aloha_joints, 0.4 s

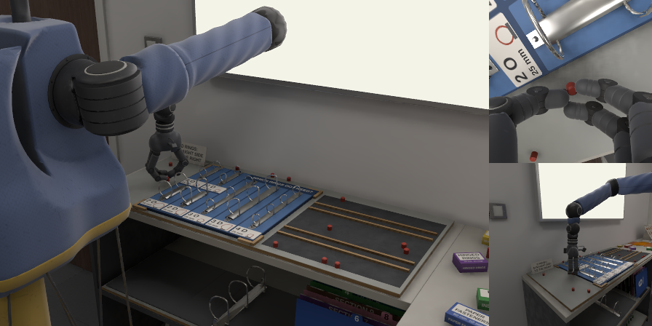R joints 99 5 -115 103 -62 1 38, 651 155 820, 4 6 -100, -86 52 0, 0, tips 0 -13 158, 15 14 162, -15 3 156. Torso joints 685. Base. Camera -735 -1113 1599, 77 52 -36, 56 -83 -1
[1.723, 0.092, -2.006, 1.799, -1.076, 0.009, 0.661, 0.00, 0.000, -0.013, 0.158, 0.015, 0.014, 0.162, -0.015, 0.003, 0.156, 0.685, 0.000, 0.000, 0.000]

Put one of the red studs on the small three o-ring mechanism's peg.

[1.762, 0.176, -1.972, 1.823, -1.123, 0.032, 0.876, 0.00, 0.000, -0.006, 0.154, 0.015, 0.002, 0.156, -0.015, 0.002, 0.156, 0.686, 0.000, 0.000, 0.000]
